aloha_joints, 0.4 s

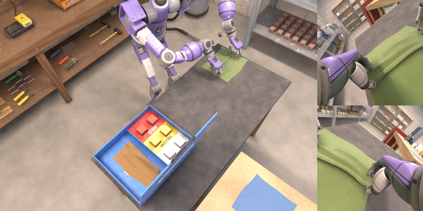R joints 87 -7 -93 84 24 -81 82, 450 196 15, 0 0 -100, 98 22 0, 37, tips 14 19 125, 23 69 125, 6 72 126, -10 40 66. L joints 100 93 -111 118 27 -37 74, 396 414 15, 0 0 -100, -98 -21 0, 35, tips 13 -19 125, 24 -69 126, 6 -69 126, -10 -40 66. Torso joints 424. Base. Camera 1214 -686 1300, -49 26 -83, 54 84 -6
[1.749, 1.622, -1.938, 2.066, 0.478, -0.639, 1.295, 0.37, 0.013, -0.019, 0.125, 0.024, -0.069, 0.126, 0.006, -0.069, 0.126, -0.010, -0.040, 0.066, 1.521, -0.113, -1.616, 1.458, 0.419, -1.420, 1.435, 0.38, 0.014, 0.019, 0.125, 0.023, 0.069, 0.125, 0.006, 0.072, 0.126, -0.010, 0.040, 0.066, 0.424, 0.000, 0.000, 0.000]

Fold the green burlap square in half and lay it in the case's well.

[1.743, 1.613, -1.951, 2.050, 0.443, -0.624, 1.329, 0.00, 0.017, -0.045, 0.119, 0.023, -0.056, 0.123, 0.006, -0.057, 0.122, -0.010, -0.040, 0.063, 1.516, -0.116, -1.624, 1.442, 0.413, -1.407, 1.436, 0.06, 0.016, 0.043, 0.120, 0.022, 0.058, 0.124, 0.006, 0.060, 0.123, -0.010, 0.040, 0.063, 0.423, 0.000, 0.000, 0.000]
